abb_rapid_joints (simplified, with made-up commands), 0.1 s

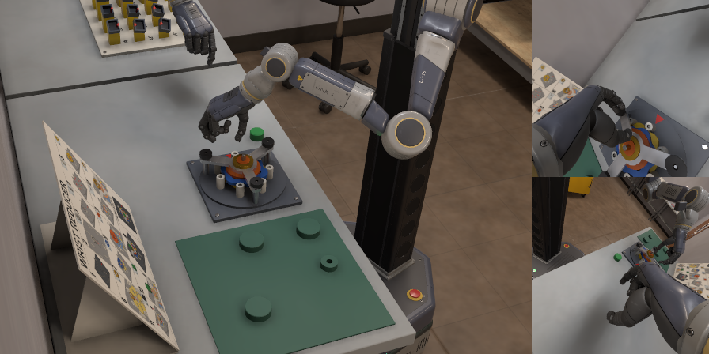R joints 91 69 -89 96 106 -90 -85, 338 -336 133, -1 0 -100, -1 100 0, 40, tips 15 9 124, 15 84 125, 6 43 74, -10 40 66, -21 39 60. L joints 19 47 -70 93 36 -71 16, 485 -41 111, -1 0 -100, -73 68 0, 40, tips 15 -19 124, 23 -74 125, 6 -74 125, -10 -40 66, -21 -39 60. Torso joints 660. Base. Camera 1349 1070 1125, -52 -58 -63, -77 64 4
T_ROB_R: MoveAbsJ [90.9,69.3,-89.4,96.1,106.2,-89.8,-84.9], v10, fine, tool0;
T_ROB_R: g_MoveTo 40.0;
T_ROB_R: Set_thumb [14.8,8.7,124.3];
T_ROB_R: Set_index [15.1,84.3,125.2];
T_ROB_R: Set_middle [6.5,43.2,74.1];
T_ROB_R: Set_ring [-10.1,40.4,66.3];
T_ROB_R: Set_little [-21.0,38.8,59.6];
T_ROB_L: MoveAbsJ [19.1,47.3,-69.6,93.1,36.1,-71.3,16.4], v10, fine, tool0;
T_ROB_L: g_MoveTo 40.5;
T_ROB_L: Set_thumb [15.4,-18.8,124.3];
T_ROB_L: Set_index [23.4,-74.3,125.0];
T_ROB_L: Set_middle [6.2,-74.4,125.1];
T_ROB_L: Set_ring [-9.9,-40.4,65.8];
T_ROB_L: Set_little [-21.1,-38.9,59.7];
Set_torso [660.1];
Set_base [0.0,0.0,0.0];

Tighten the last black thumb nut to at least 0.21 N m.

T_ROB_R: g_MoveTo 39.6;
T_ROB_R: Set_thumb [14.8,8.8,124.3];
T_ROB_R: Set_index [14.6,84.6,125.1];
T_ROB_R: Set_middle [5.7,43.5,74.1];
T_ROB_R: Set_ring [-10.2,40.4,65.9];
T_ROB_R: Set_little [-21.1,39.2,59.3];
T_ROB_L: MoveAbsJ [11.8,47.6,-67.7,90.9,22.2,-77.9,39.1], v300, fine, tool0;
T_ROB_L: g_MoveTo 41.0;
T_ROB_L: Set_thumb [15.3,-18.9,124.4];
T_ROB_L: Set_index [23.6,-74.5,124.8];
T_ROB_L: Set_middle [6.3,-74.2,125.2];
T_ROB_L: Set_ring [-9.9,-40.4,65.9];
T_ROB_L: Set_little [-20.8,-39.5,59.6];
